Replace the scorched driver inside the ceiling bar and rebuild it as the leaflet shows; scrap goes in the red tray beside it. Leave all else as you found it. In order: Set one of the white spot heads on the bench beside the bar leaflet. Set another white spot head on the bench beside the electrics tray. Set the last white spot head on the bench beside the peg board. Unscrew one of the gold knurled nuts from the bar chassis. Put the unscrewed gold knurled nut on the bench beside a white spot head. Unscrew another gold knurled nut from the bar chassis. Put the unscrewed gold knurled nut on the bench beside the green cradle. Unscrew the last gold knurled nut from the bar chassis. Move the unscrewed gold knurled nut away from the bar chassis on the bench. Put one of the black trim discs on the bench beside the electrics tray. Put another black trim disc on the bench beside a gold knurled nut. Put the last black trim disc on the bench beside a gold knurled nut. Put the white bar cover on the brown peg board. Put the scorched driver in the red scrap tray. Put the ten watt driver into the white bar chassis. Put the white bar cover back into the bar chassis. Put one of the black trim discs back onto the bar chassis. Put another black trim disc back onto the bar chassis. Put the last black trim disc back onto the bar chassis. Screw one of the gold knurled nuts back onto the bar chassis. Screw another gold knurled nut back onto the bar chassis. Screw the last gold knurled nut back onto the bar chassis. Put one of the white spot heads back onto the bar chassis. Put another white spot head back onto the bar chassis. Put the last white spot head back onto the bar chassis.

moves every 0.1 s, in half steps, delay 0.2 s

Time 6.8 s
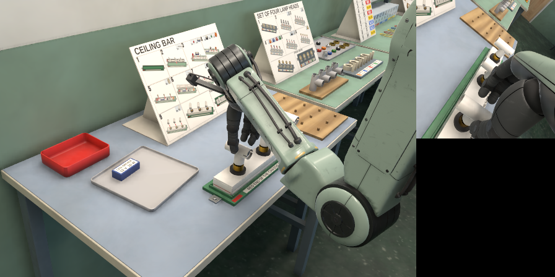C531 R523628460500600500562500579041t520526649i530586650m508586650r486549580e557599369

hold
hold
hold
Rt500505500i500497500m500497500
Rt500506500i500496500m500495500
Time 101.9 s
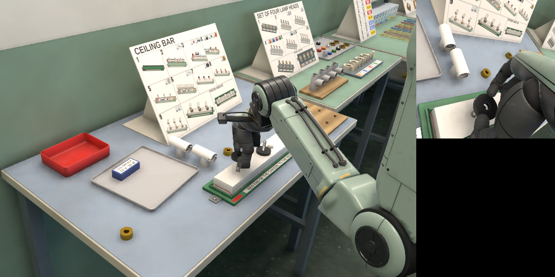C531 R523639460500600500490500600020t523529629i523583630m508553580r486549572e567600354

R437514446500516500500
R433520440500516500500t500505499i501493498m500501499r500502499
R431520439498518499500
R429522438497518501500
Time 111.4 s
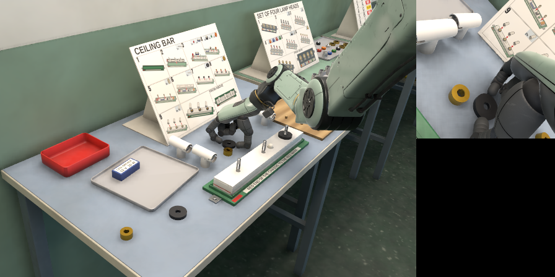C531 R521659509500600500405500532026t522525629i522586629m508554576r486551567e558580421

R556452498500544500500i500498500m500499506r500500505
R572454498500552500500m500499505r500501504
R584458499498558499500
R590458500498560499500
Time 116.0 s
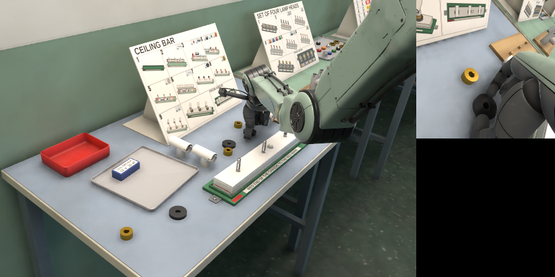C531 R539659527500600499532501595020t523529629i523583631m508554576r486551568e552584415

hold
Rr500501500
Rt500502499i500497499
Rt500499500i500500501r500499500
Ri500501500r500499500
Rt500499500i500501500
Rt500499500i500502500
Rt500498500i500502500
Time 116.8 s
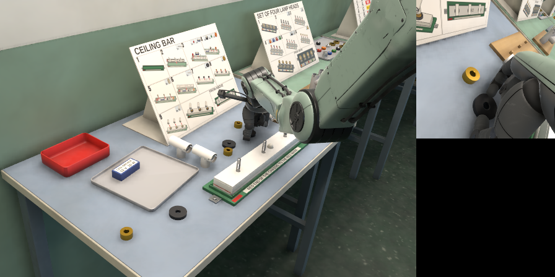C531 R539659527500600500532500595022t523527629i523584630m508554576r486551568e551584415

Rt499494501i499507500m500499502r500500502
Rt499493501i499508500m500499507r500499506
R502488496t499495501i498508501m500499510r500498509
R502468492m500499509r500498508
R501456478t500501499i499500500m500500507r500499506
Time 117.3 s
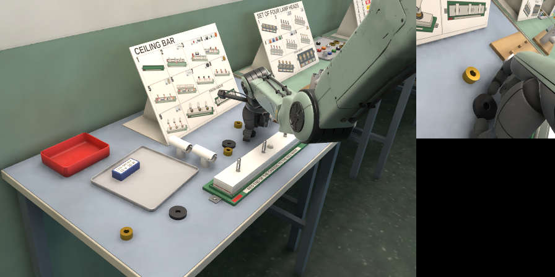C531 R539659527500600500532500595031t522522630i522590630m508552580r487550571e551584415

R503454460t500502499i500498500
R502462453i500497500r500500502
R502472457m500500501
R502486472
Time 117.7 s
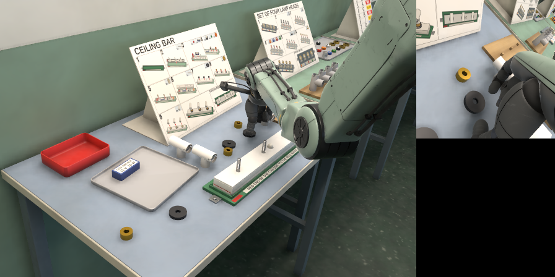C531 R540651522500600500532500595031t522521629i522592630m508552588r487548579e553588408

R501496489
hold
hold
hold
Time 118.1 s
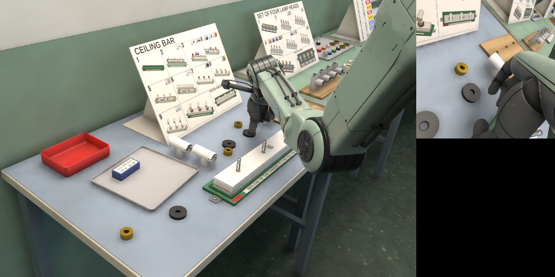C531 R540647516500600500532500595029t522522629i522590631m508552589r487548579e554591401

Rt501497506i500506508m499501508
Rt502487516i502518517m498505529
Rt502474519i504528518m498534553
Rt498470512i508526510m501561550
Rt498479504i506515502m503565531
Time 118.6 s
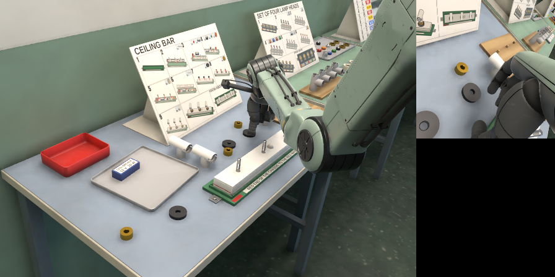C531 R540647516500600500532500595033t522521632i521594636m508552594r487548579e554591402

Rt497491499i505506499m501543508
Rt498496499m501520500
hold
Rm500503500
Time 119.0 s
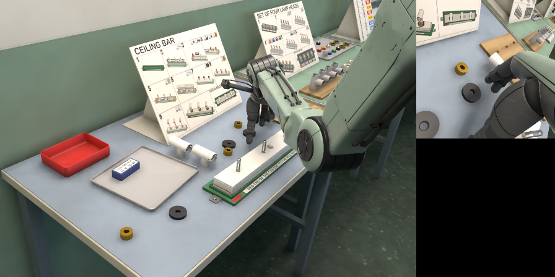C531 R540647516500600500532500595113t521489648i529625649m509619651r487548579e554591402

hold
R501492498500496500500t500502501i500498501m500497500
R500470496500478500500t500506501i500494500m500493500
R501452489499460502500t500509501i500491500m500490500
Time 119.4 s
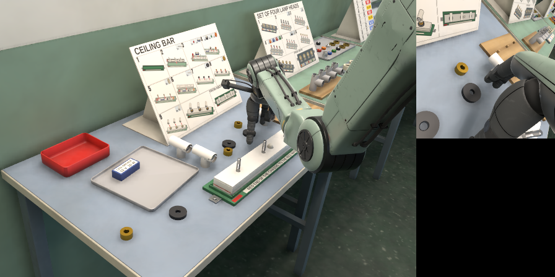C531 R540647516500600500532500595115t520487647i531624649m509626650r487548579e554591402

R503442475499450502500t500511501i500490500m500489500
R503444460500446500500t500509501i500491500m500489500
R505458443500442500500t500506500i500490500m500489500
R505474427499438502500t500504499i500489500m500489500
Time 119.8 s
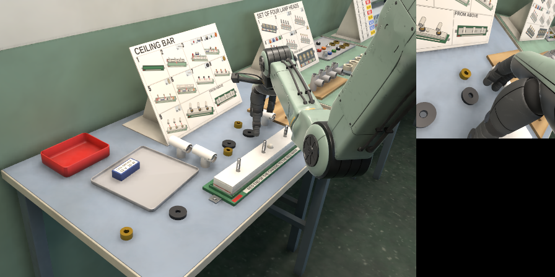C531 R540638513500600500506500600102t520495648i530615650m509616650r487548579e557593398

R507484419499436502500t499502498i500496500m500495500
R507490419497438501500t500506499i500496500m500495500
R505500427497442501500t500508500i500498500
R504514440497448501500t500501500i500498500
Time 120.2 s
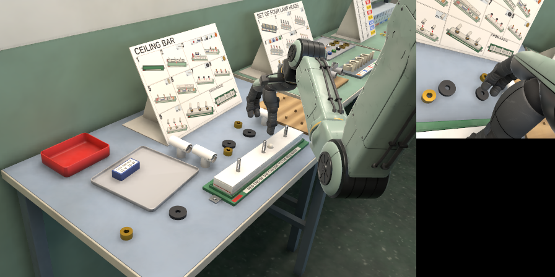C531 R541631498501600501460499592081t520502649i530603650m508603650r487548579e562596388

R503538461497456501500t500505501i500495500m500496500r500500498
R502556481497466501500t500502500i500499500m499500500r500500501
R501566494496480500500t500502500m500499500r500500501
R501562498t500505500i500499500m500499500r500500499
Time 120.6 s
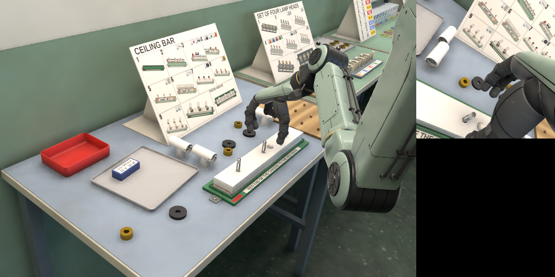C531 R542634485500600502428499569074t520507649i530601650m508600650r487548579e564597383

R500548500t500501500i500501500m500501500r500501500
R501530498r500500501
R501512498r500500501
hold
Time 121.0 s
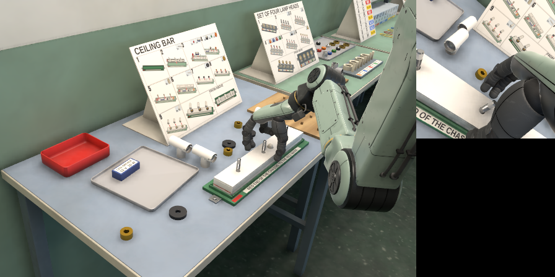C531 R542647484500600499422501562068t520512649i530599650m508599650r487548579e565597384

hold
Rt500501500i500498500m500498500
R498500499t500504500i500495500m500495500
hold
Rt500504500i500495500m500495500
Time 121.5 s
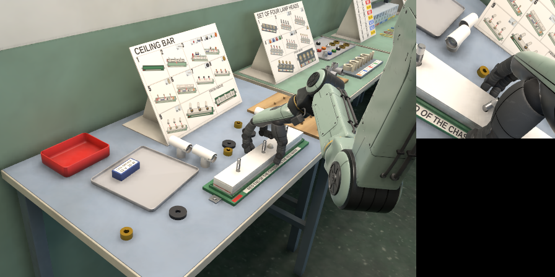C531 R543648484500600500422500563070t520511649i530600650m508600650r487548580e565597384

Rt500504500i500495500m500495500
Ri500495500m500495500
Rt500504500i500495500m500495500
Rt500504500i500499500m501500500
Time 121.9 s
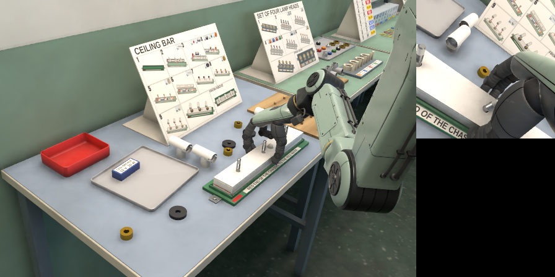C531 R542649484500600500422500563059t520516649i530594650m508594650r487548580e565597383

Rt500506499i500497499m500497499
Rt501517498i499492499m500492498r500500497
Rt502527495i499486498m499487497r500500496
R500500500t502527494m499486496
R500496500t502529494i499484497m499485496r500500497
R500480500r500500497
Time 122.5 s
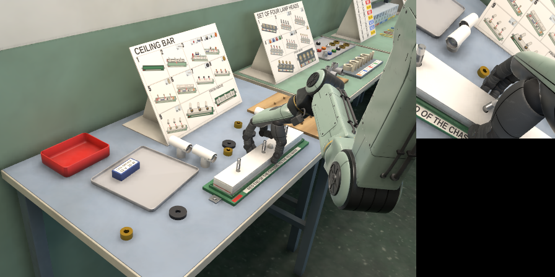C531 R542649484500600500422500563052t520519649i530591650m508591650r487548577e565597383

R500462500r500500497
R500454500m500485496r500501497
R500454500r500501497
R500454500
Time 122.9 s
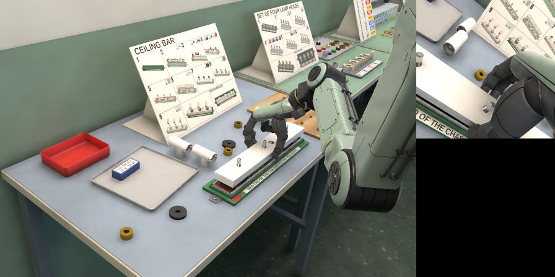C531 R542643484500600500422500562052t520520649i531591650m508591650r487549573e565597384

R501454503500502500500r500501497
R505454509500512500500
R511460518500522500500
R527476541500532500500r500501498
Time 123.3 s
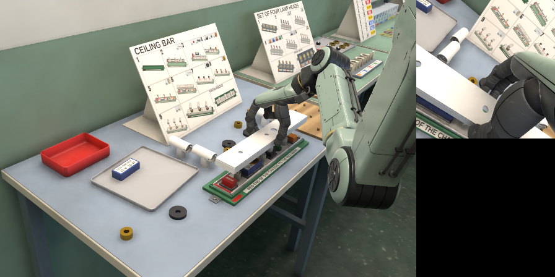C531 R542634484500600500422500563052t520520649i531591650m508591650r487550570e565597385

R543492564500542500500
R551502579500548500500
R555506585500552500500
R557506586500552500500
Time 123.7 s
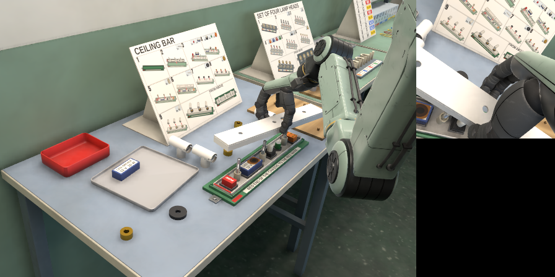C531 R548629493500600500440500580052t520520649i531591650m508591650r487551568e565596390

R557506586503552499500
R559508587504554497500
R559508587504554497500
R556506588504554497500
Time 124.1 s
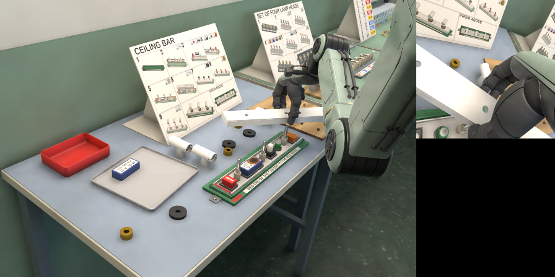C531 R560631512499600499475501597052t520520649i531591650m508591650r487551567e567592401

R555506585501552498500
R551510579501548498500
R547514570504544497500
R535526552504538497500
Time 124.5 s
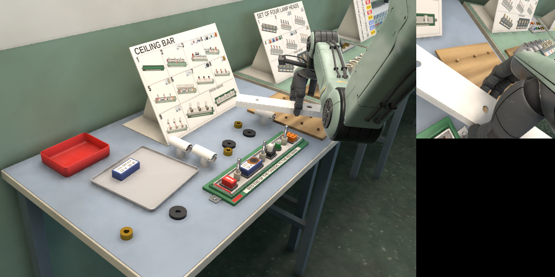C531 R573633531499600498516502599052t520520649i531591650m508591650r487551567e567583416

R523538535504534497500
R515544525502530496500
R508544515501526498500
R503544508501524498500
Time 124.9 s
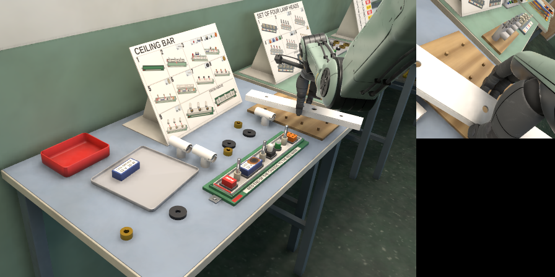C531 R581639544499600499545501589052t520520649i531591650m508591650r487551567e567573429

R503542504501520498500
R500534500503512499500
R499524497
R499510497501502498500
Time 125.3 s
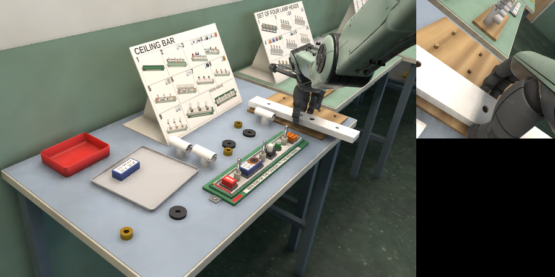C531 R583649546500600499562501579052t520520649i531590650m508591650r487551567e566564438

hold
hold
R500502500t502526495i499486498m499487497
Rt501512498i499494499m500494498
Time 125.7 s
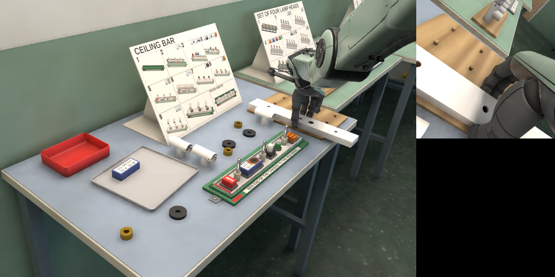C531 R583651546500600500563500578052t520519649i531590650m508591650r487551567e565562440

Rt500499500i500501500m501500500
Rm500501500
Ri500501500
Rt500501500i500501500m500501500
Rt500499500i500502500m500502500
R500498500t500496500i500507500m500507500r500499502
R500482500499498502500t500495500i500509500m500509500r500498506
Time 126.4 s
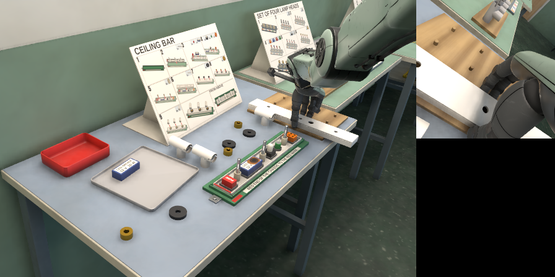C531 R583652546500600500563500578056t520517649i531592650m509592650r487551567e565562440

R500464500500494500500t500497500i500506500m500506500
R497452496500488500500i500501500m500501500r500499507
R494446493500482500500t500501500r500499507
R493444490500478500500
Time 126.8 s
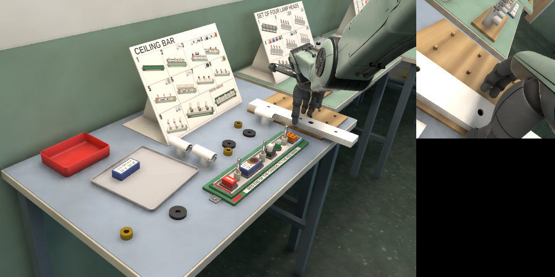C531 R583646546500600500560500580068t520513649i531600650m509600650r487549573e565566437

R486450478499474502500
R477458465497472501500
R467470452498470499500r500500501
R460484439500466500500
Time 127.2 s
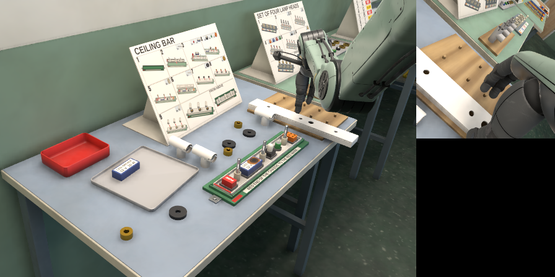C531 R580635542500600500545500589066t520514649i531599650m509599650r487548579e566574428

R454498432499464502500
R452502432499466502500
R452502432497466501500
R452502432497464501500
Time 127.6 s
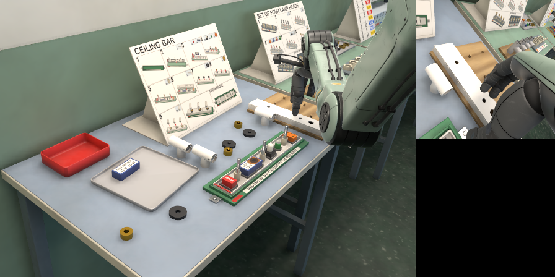C531 R571631529500600501521499598066t520514649i531599650m509599650r487548580e566584414

R452502432499464502500
R454502432497464501500
R452502432497464501500
R452502432497464501500
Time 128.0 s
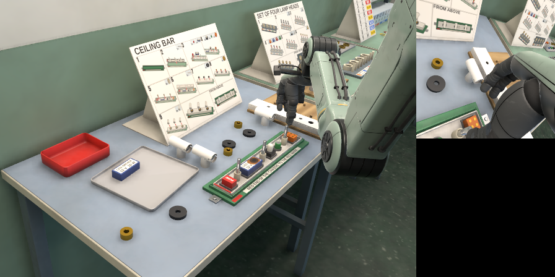C531 R561632513501600501494499600066t520514649i531599650m509599650r487548580e565592400

R452502432497466501500
R452502432499466502500
R452502432499464502500
R454502432497464501500
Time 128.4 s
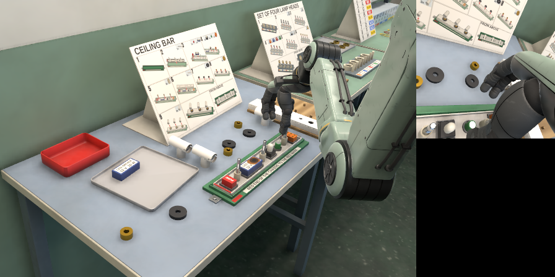C531 R550631498501600501467500594066t520514649i531599650m509599650r487548580e564596389

R454502432497464501500
R452504432497464501500
R456514438497466501500
R463528447497470501500
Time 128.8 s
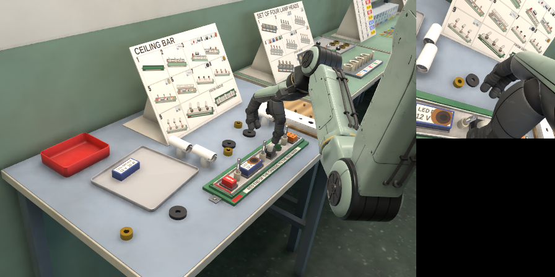C531 R540631483501600501442499582066t520514649i531599650m509599650r487548580e563598379

R471540462496474503500
R485546480497476501500
R495538491499482502500
hold
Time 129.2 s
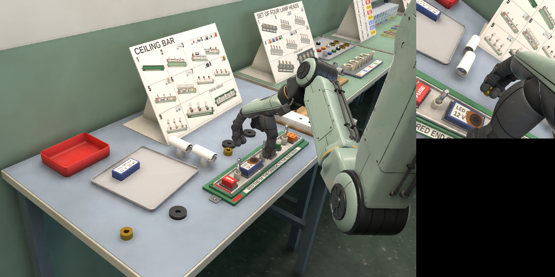C531 R533638472501600500426500567066t520514649i531599650m509599650r487548580e563599372

R500504500
hold
hold
R502508501t500503500i500496500m500497500
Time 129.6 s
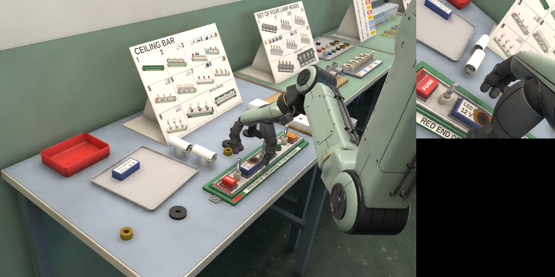C531 R532642472500600500422500563066t520514649i531599650m509599650r487548580e563599372

R502516501t500507500i500493500m500493500
R500520500t500510500i500490500m500490500
R500520500t500504500i500495500m500495500
R500520500t500503500i500495500m500495500
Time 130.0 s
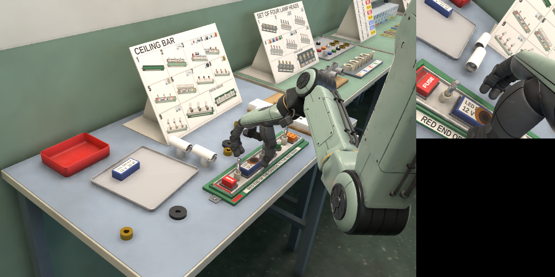C531 R533644472500600500422500563057t520518649i531594650m509594650r487548580e563599372

R500518500t500499500i500499500m499500500
R500512500t500506499i500496499m499496499r500500499
Rt500501500i500499500m500499500r500501500
Rt500502500r500501500
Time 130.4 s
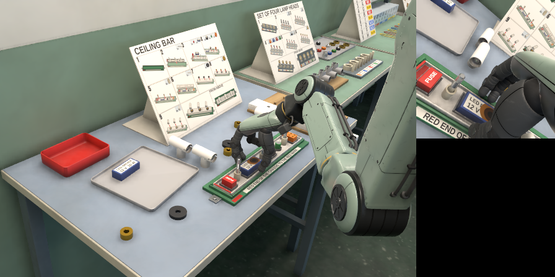C531 R533648472500600500422500563048t520521649i531588650m508589650r487548580e563599371

Rt500511498i499495499m500495499r500500498
Rt500501500i500499500m500499500r500499500
Rt500503500i500496500m500496500
Rt500501501m500497501
Ri500496500
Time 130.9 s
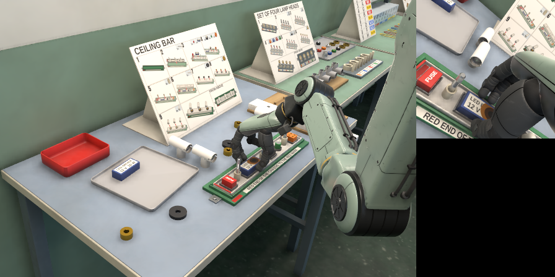C531 R533649472500600500422500563037t520529648i530585649m508585649r487549579e563599371

Rt500504500i500496500m500496500
Rt500504500i500496500m500495500
Rt500504500i500496500m500495500
Rt500501500i500501500m500499500
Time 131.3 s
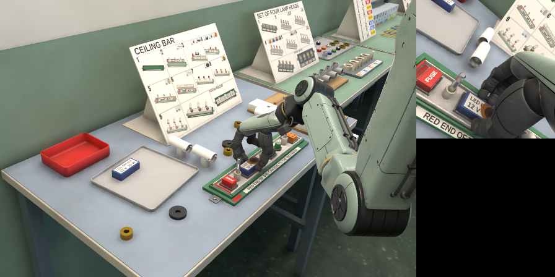C531 R533648472500600500422500563032t520530649i531581650m508582650r487548579e563599371

Rt500506499i500499500m500498499r500501499
Rt501512497i499496499m500496498r500500497
R500498500t501516496i499493498m500493497r500500496
R500482500
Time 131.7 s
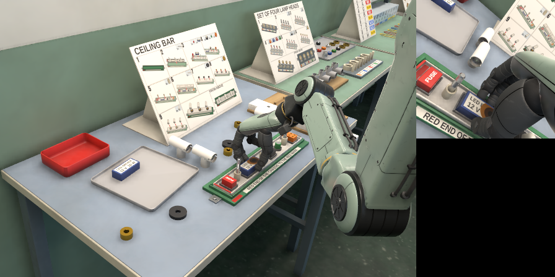C531 R533648472500600500422500563029t520532649i531580650m508580650r487548579e563599371

R500462500t501515496i499492498m499492497r500500497
R496442500r500500497
R488432501r500500497
R471444502r500501497
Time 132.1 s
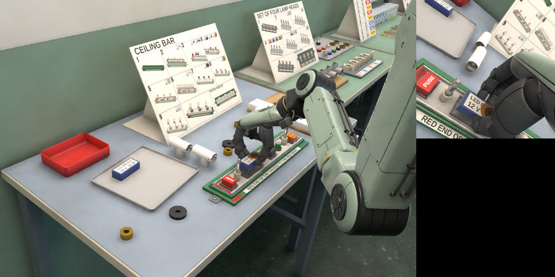C531 R533644472500600500422500563027t520533649i530579650m508579650r487548575e563599372

R450462503498500499500r500501497
R423484504
R404498506r500501497
R396506505
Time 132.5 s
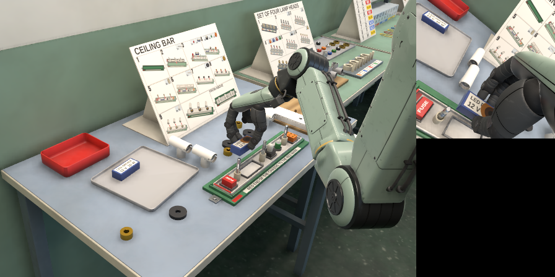C531 R524632473500600500422500563027t520533648i530579650m508579650r487549571e562599375

R394508506
R395510506t500515496r500502499
R395508506
R394508506
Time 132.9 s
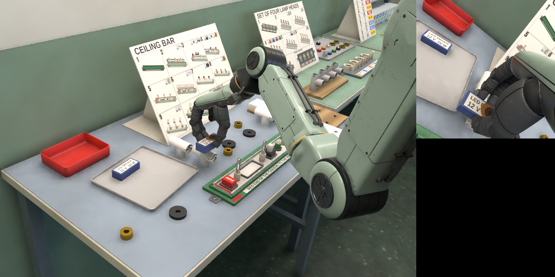C531 R501633474501600499422501563027t520533648i530579650m508579650r487550568e557598380

R394508506
R395510506
R395510506
R395508506
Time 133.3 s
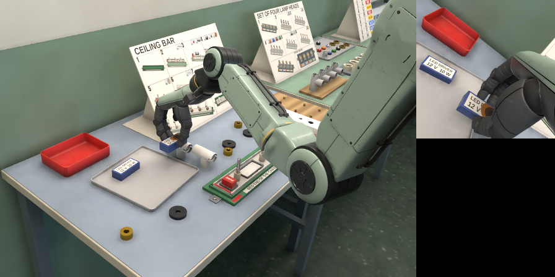C531 R477635475501600499422501563027t519533648i530579650m508579650r487552568e548595387

R394508506
R394508506
R395508506
R395508506
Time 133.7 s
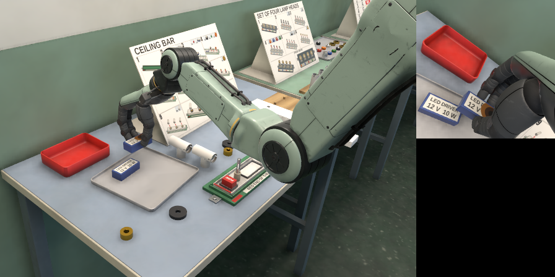C531 R454637476501600499422501563027t519533648i530579650m508579650r487552568e536590394

R397508507
R403508505
R410508504
R425506505
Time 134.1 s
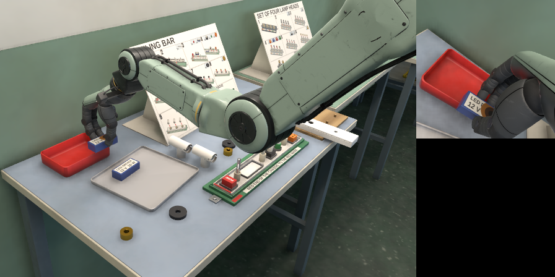C531 R431639477501600499422501563027t519533648i530579650m508579650r487552568e521581402

R442502506
R467502504
R490500502
hold
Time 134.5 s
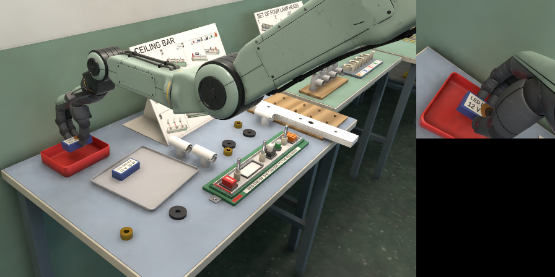C531 R415640478501600499422501563027t519533648i530579650m508579650r487552568e507569408

hold
hold
hold
R500518500
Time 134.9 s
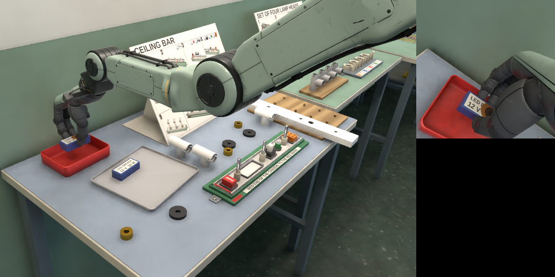C531 R415640478500600500422500563027t519533648i530579650m508579650r487552568e506568408

R501534498
R501538498
R500534500
R500528500
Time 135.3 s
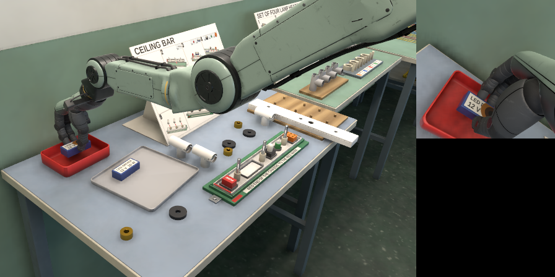C531 R415646478500600500422500563027t519533648i530579650m508579650r487552568e505566409

R501518498
R500506500
hold
hold
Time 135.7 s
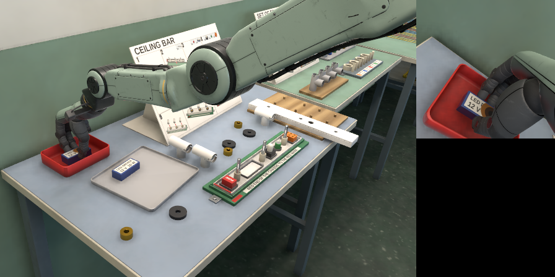C531 R415651478500600500422500563027t519533648i530579650m508579650r487552568e503563411

hold
R500502500t500507498i500496499m500496498
Rt501500500i500500501m500499500
Rt500499500i500501500m500501500
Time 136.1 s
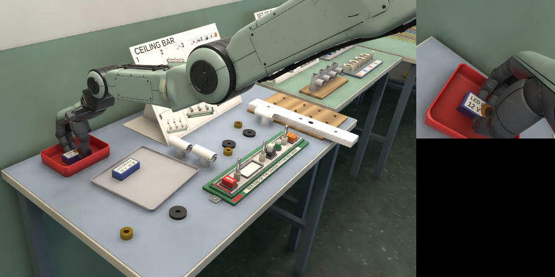C531 R415651478500600500422500563027t519533648i530579650m508579650r487552568e503563411

Ri500501500m500501500
Ri500501499m500501500
Rt500499500i500502500m500502500
Rt500495500i500505500m500506500r500500501
R500496500t500490500i500508500m500509500r500498505
R500476500t500490500i500509500m500512500r500497508
